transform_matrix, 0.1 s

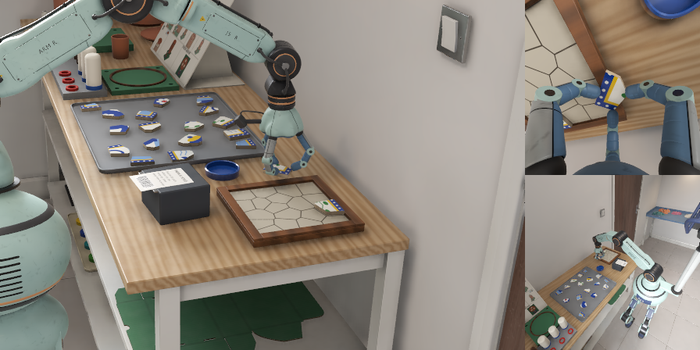R -113 -641 45, -5 -3 -100, 63 -77 -1, 40, tips 0 -27 133, 24 14 133, -25 15 133. Base. Camera -1663 16 813, 84 -33 -42, -35 -94 4
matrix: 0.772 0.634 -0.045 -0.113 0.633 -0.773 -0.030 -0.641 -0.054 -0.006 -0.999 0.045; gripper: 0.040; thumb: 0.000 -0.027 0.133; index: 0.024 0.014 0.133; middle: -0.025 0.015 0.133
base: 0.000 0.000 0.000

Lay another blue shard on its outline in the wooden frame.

matrix: 0.612 0.789 -0.055 -0.174 0.788 -0.615 -0.046 -0.656 -0.070 -0.015 -0.997 0.045; gripper: 0.025; thumb: 0.000 -0.023 0.130; index: 0.019 0.011 0.131; middle: -0.018 0.011 0.130
